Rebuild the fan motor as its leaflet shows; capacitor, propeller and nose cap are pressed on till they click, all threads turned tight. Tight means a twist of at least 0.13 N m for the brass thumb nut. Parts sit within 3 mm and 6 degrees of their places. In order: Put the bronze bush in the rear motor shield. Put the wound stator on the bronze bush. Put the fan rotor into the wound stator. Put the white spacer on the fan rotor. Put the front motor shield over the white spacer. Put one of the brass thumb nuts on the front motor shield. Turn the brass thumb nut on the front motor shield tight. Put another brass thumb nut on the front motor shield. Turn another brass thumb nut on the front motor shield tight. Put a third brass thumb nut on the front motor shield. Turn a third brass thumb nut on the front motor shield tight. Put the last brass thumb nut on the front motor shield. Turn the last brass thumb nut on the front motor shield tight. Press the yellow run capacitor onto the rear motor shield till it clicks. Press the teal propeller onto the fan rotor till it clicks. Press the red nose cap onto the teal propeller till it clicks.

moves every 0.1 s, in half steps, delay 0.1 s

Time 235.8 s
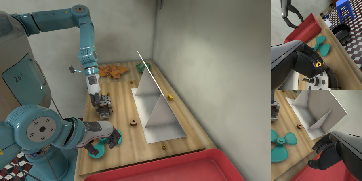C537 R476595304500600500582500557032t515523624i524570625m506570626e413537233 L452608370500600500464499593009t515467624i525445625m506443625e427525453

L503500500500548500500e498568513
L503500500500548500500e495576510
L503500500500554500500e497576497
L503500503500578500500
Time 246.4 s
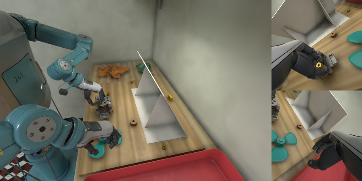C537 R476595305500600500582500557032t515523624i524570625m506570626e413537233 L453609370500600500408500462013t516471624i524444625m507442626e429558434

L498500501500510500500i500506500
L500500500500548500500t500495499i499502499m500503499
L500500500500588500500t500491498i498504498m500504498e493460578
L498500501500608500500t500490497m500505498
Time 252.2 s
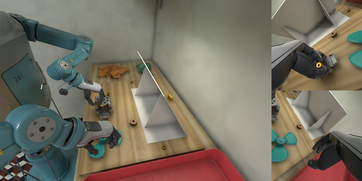C537 R476595305500600500582500557032t515523624i524570625m506570626e413537233 L453608370500600500408500461013t515471625i524443625m506443626e429559433

Lt500497499i500501500m500502499
L499502498500510500500t500491498i500502499m500504498
L500502500500544500500t501488497i499503498m500506498
L500500500500580500500i499504498e494464572
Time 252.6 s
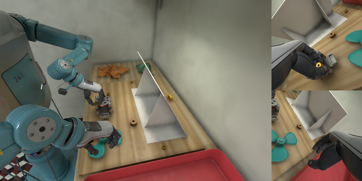C537 R476595304500600500582500557032t515523624i524570625m506570626e413537233 L453609370500600500405500468011t515470624i524444626m506443626e429559434

L500500500500598500500t500489497
L500500500498602501500t498488497i499505499m499505498e480454584
L500500500498604501500t497487496i499506498
L499500498498602501500t496487496i498507497m500505498
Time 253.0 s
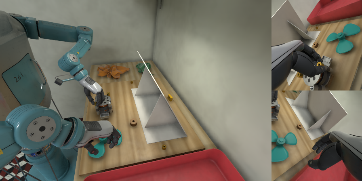C537 R476595305501600500582500557032t515523624i524570625m506570626e413537233 L453609370500600501407499538008t519468624i524444626m506446625e426551450

L500500500500594500500t495488496e492446533
L499500498498586501500i498508497e505430509
L500500500498578501500t493488496m500504498
L503500500498568501500
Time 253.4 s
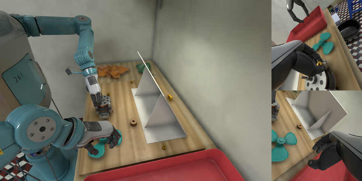C537 R476595305500600500582500557032t515523624i524570625m506570626e413537233 L453609370500600501451499587008t521467624i524443626m506446625e424539458

L503498500499562498500
L504498499499556498500t490488496m500503499e502536493
L502498499500536500500
L500500500500516500500
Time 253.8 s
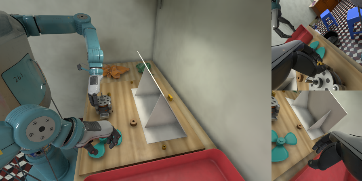C537 R476595305501600500582500557032t515523624i524570625m506570626e413537233 L453609370500600500491500600008t520468624i524442626m506448624e426536456

Li498511496m500500499
Lt499489497
Lt503496499i499507497m500499500
L498500501500498500500t502500500i499502499
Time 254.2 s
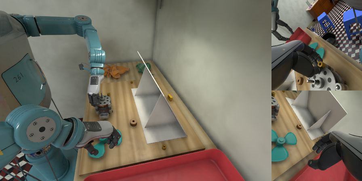C537 R476595304500600500582500557032t515523624i524570625m506570626e413537233 L453609370500600500495500600003t508463623i524443626m506448623e426538456

Lt501502500i500499500
L500500500500498500500t501503500i500498500m500499500
L500500500500494500500t501503500i500498500m500498500
L500500500501472502500t501503500i500497500m500497500
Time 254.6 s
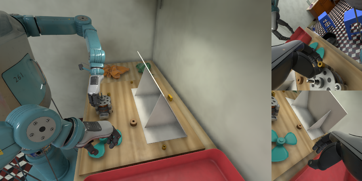C537 R476595305500600500582500557032t515523624i524570625m506570626e413537233 L453609370500600500492500600008t509467623i524440626m506447624e425538456

L498500501501448502500t502506501i499494500m500492501e497480508
L497500500500438500500t504506501m500490501e487520519
L497500500500426500500t504504501i500497500e479578521
L501500502500412500500t504500501m500495501
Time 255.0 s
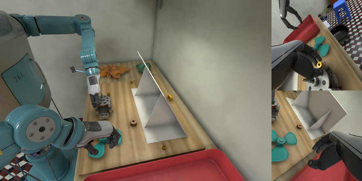C537 R476595304500600500582500557032t515523624i524570625m506570626e413537233 L452609370499600501457499590020t512472624i523435626m506439625e424538458

L504498502499434498500
L503496500500472497500
hold
L500500500500500500500
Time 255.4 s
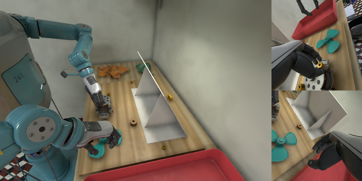C537 R476595304500600500582500557032t515523624i524570625m506570626e413537233 L453608370500600500427500569021t514472624i524435626m506436625e422549459

Lt501497500i500503500m500502500
Lt501494500i500506500m500505500
Lt500497500i500507500
Lt500499500i500507500m500505500
Li500507500m500505500
